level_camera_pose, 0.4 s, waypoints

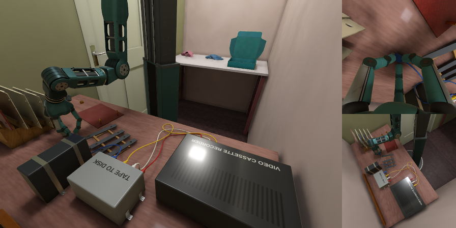R -426 411 523, 11 99 -4, 92 -12 -38, 18, tips 0 -18 152, 15 9 152, -15 9 152. Base. Camera 438, 0 52 85, 100 -1 0
R394603381511599496592488462018t500500500i500500500m500500500 B500500500

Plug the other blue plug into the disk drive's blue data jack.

R395603380504600499593496464030t500494500i506503500m495503500
